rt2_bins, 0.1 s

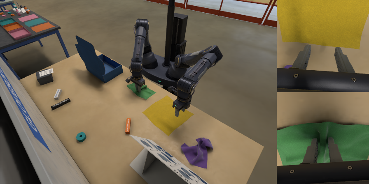R 443 36 823, 0 0 -100, -9 -100 0, 20. L 506 428 901, 0 0 -100, -98 18 0, 49. Base. Camera 1095 649 1675, -52 -49 -70, -64 77 -6

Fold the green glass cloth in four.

0 128 128 128 128 128 128 192 128 128 128 128 128 128 141 128 128 128
